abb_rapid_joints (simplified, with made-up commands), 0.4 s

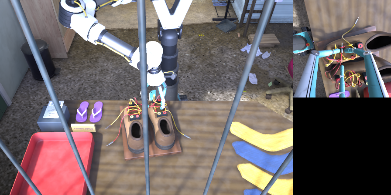R joints 102 48 -119 110 -93 60 -73, 480 -144 911, 13 11 -99, 70 -72 1, 48, tips 0 -15 199, 13 8 199, -52 30 199. Torso joints 402. Base. Camera 1298 -304 1835, -69 8 -72, 14 99 -2
MoveAbsJ [102.5,48.5,-118.5,109.5,-93.1,59.7,-73.5], v10, fine, tool0;
g_MoveTo 47.6;
Set_thumb [0.0,-15.4,199.4];
Set_index [13.3,7.5,199.2];
Set_middle [-52.0,30.0,199.4];
Set_torso [402.1];
Set_base [0.0,0.0,0.0];

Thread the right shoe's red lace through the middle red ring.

MoveAbsJ [101.9,48.3,-118.6,109.3,-93.6,59.2,-73.4], v20, fine, tool0;
g_MoveTo 49.3;
Set_thumb [0.0,-17.0,200.6];
Set_index [14.0,8.3,201.1];
Set_middle [-52.0,30.6,199.8];
Set_base [-0.1,-0.2,0.0];
